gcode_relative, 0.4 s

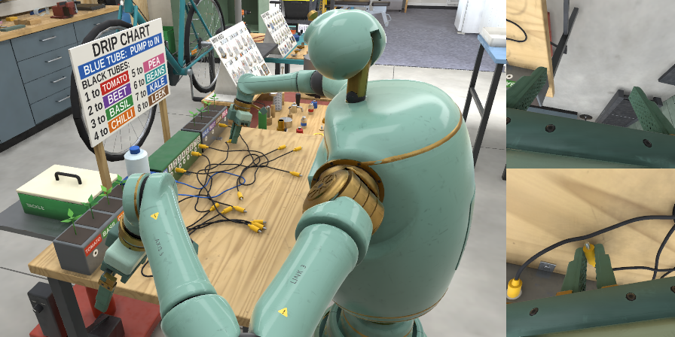R 580 -517 26, 23 21 -95, -66 75 0, 13. L 458 359 166, 43 -1 -90, 0 100 -1, 110. Base. Camera 63 799 692, 28 -83 -49, -95 -31 -2

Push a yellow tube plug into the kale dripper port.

T1 G91 G1 X-5.1 Y7.2 Z-0.3 A-0.1 B-0.4 C36.4 S0.0
